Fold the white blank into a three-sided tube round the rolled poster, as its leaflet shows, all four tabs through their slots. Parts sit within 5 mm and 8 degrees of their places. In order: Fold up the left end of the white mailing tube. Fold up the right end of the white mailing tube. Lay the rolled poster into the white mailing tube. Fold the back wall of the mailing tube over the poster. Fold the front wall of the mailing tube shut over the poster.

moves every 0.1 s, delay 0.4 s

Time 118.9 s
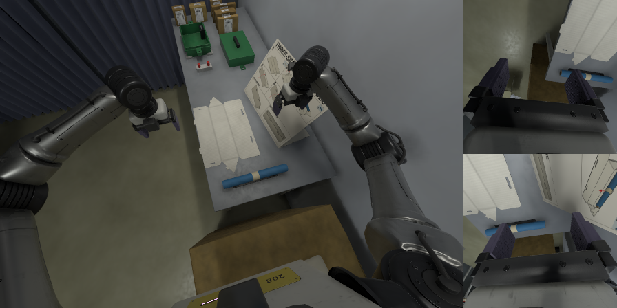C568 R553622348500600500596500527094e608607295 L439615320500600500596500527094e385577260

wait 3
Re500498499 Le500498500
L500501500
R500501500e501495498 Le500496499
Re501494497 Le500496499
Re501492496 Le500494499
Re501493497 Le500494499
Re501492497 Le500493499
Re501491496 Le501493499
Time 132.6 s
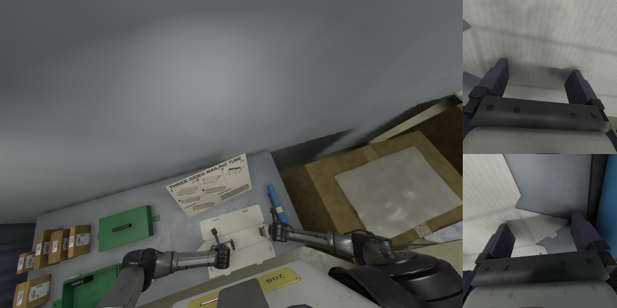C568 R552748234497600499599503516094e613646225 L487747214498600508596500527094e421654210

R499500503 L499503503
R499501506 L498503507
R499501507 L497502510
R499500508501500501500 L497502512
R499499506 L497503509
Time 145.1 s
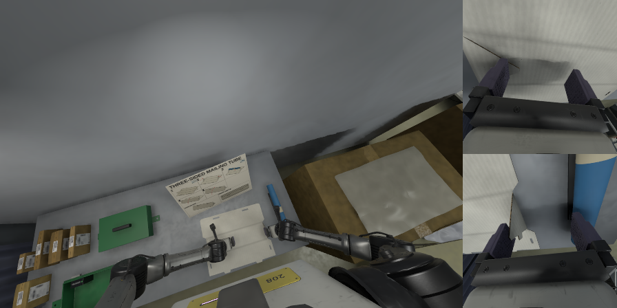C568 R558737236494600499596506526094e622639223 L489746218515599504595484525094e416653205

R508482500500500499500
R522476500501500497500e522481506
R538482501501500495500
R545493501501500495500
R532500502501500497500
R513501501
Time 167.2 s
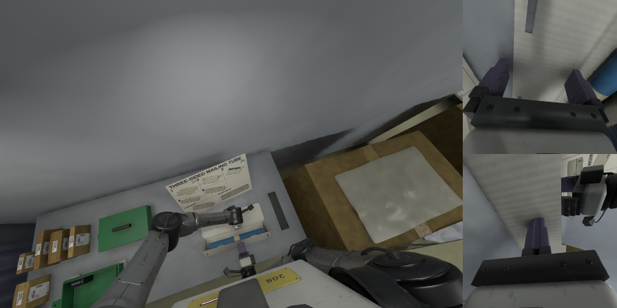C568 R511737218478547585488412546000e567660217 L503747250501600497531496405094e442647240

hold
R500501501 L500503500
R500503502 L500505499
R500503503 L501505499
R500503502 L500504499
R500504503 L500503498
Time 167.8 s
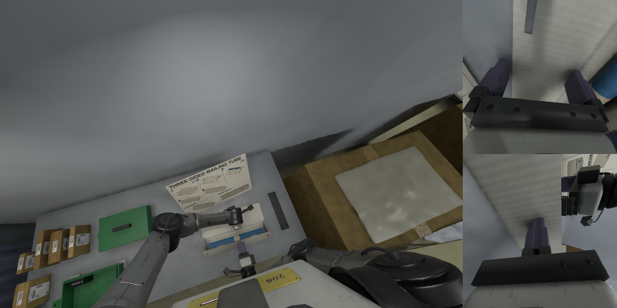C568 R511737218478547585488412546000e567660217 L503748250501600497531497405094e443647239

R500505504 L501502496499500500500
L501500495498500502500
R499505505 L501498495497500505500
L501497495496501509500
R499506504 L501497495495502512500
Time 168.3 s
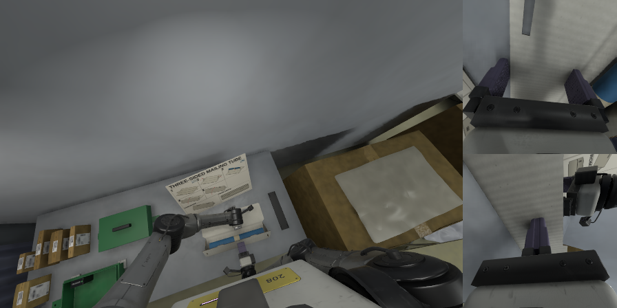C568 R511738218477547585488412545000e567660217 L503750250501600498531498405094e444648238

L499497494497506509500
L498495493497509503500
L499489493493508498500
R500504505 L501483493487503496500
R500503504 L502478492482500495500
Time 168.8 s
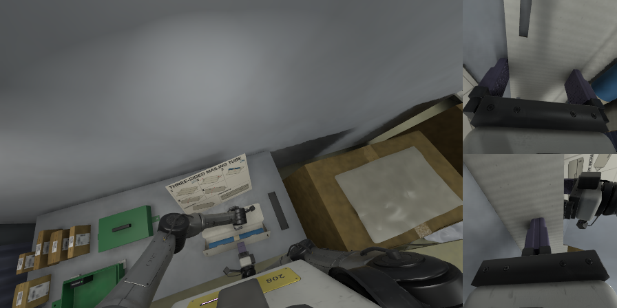C568 R510739218477546586488411545000e566660216 L503749249488599495530498405094e449648239

L503475491481498494500e486492511
R500502503 L504474489482496490500
L505474487484494488500
R500501503 L506476481484494487500
L507478475484495487500
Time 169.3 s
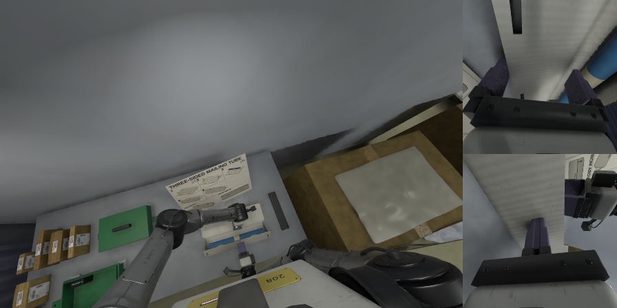C568 R511739218477547585488412545000e566660216 L502742248489597481522484404094e446646242

L508481469482497489500
L508483469481499493500
L509489466480500494500
R500501503501500500500 L510496462479500494500
L509502465480500495500
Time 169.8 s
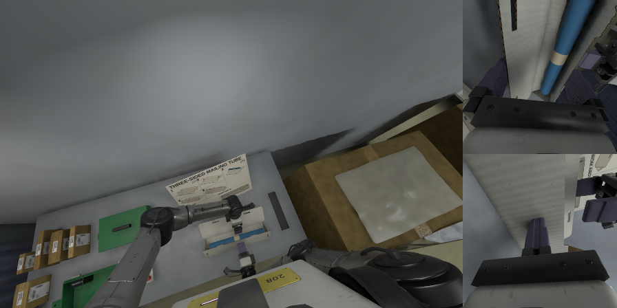C568 R511739218477547585488412546000e566660216 L505729242510589455523454414094e435644243

L507500476483500496500
R500501503 L504501483488500497500
L503502487492500498500e508503495
L502503490e505502498
L503504492
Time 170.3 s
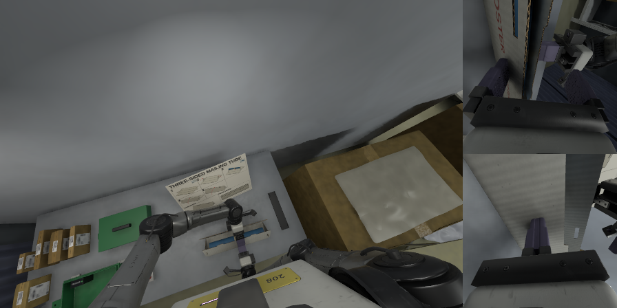C568 R511739218477547585488412545000e566660216 L508724227519569430518427434094e435647237

L502504492
L502503494
L501502496
hold
hold
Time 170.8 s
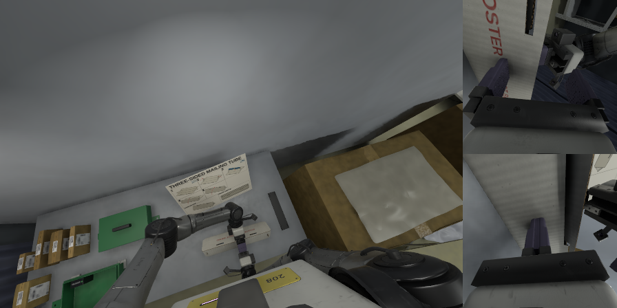C568 R511739218477547585488412545000e566660216 L510725221520559422516419443094e439649234

R505487490497500499540e512499506 L494487506504500501500
R511474478494500498540e526498508 L486473515510500502500
R516467471491500498540 L478465520514500503500
R519468473489500497540 L473465515515500504500
R526468478488500497540 L468467507513500504500
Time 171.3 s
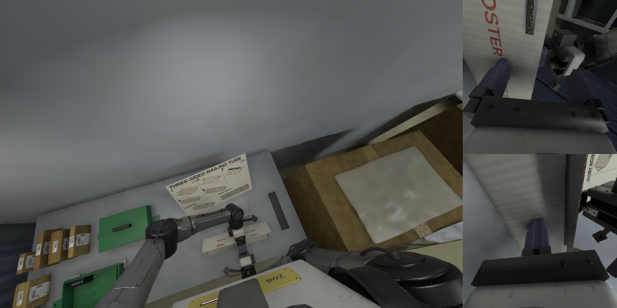C568 R511739218477547585488412545000e566660216 L510726220520560423516420442094e439650234

R531468485487500497540 L463471501512500503500
R534468491487500496540e542488515 L459475497511500503500
R532470493488500496540 L461478496509500503500
R520481497492500498540 L475486497506500502500
R509492499497500499540 L491494499
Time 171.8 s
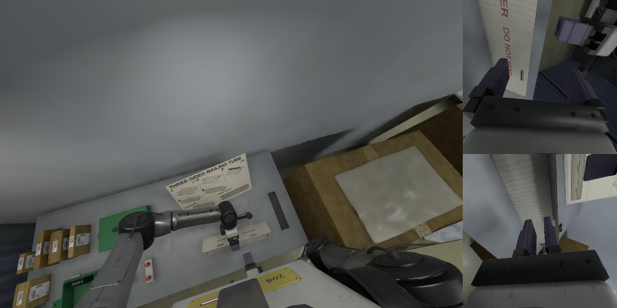C568 R519724206480562576484421559021e583658219 L499710226516577438520436426094e419641240

R501499500500500500537 L499499499
hold
hold
hold
hold
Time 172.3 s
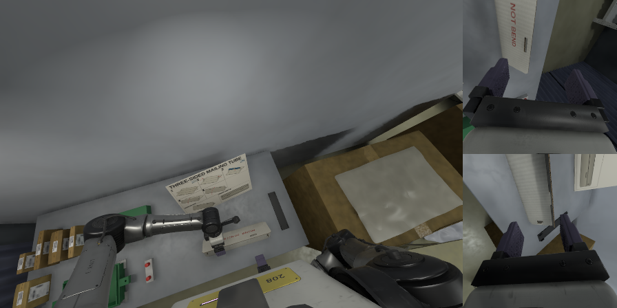C568 R531712203483575564481433572066e598653225 L485701225514585449522447418094e402633238

hold
hold
hold
hold
hold
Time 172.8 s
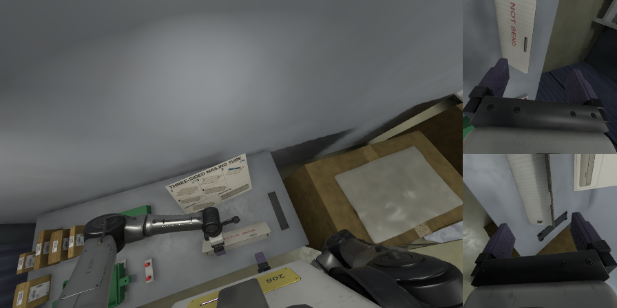C568 R531712203483574565481433572094e598653225 L485701225513585449522447418094e402633238

hold
hold
hold
hold
hold
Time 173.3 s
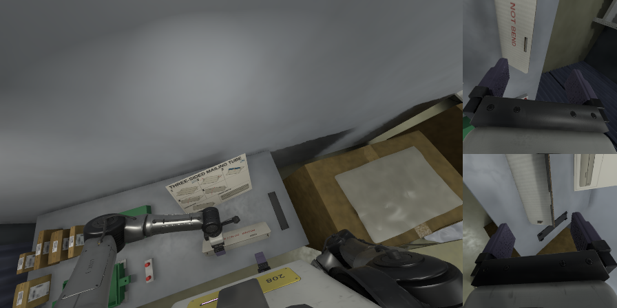C568 R531712203483574565481433572094e598653225 L485701225513585449522447418094e402633238

done
